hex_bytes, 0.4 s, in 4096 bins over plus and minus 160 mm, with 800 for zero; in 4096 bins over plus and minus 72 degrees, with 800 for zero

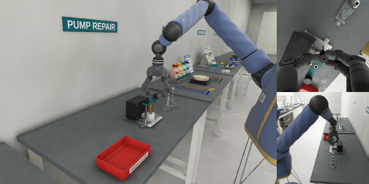R 108 340 971, 0 100 0, 100 0 -9, 12, tips 0 -18 158, 15 15 159, -15 17 160. Camera 1289, 1 31 95, 100 -4 0

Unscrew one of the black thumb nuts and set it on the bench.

7E78107FD7F17F8333FFE800800800800800800800800800
